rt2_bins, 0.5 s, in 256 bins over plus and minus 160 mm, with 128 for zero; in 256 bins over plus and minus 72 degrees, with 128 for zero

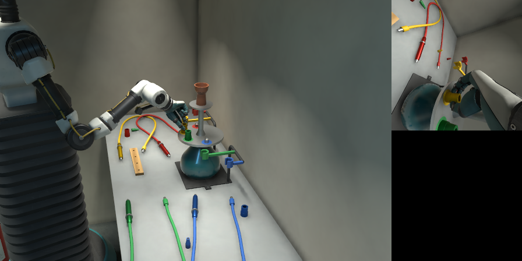R 541 -309 219, 43 -31 -84, 59 81 0, 17, tips 13 28 124, 23 59 125, 6 61 125, -10 40 64, -21 39 58. Base. Camera -152 -1603 922, 45 77 -44, 87 -50 1

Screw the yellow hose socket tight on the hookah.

0 130 129 128 128 128 51 255 130 131 126 128 128 128 128 126 127 128 128 124 128 129 125 128 128 128
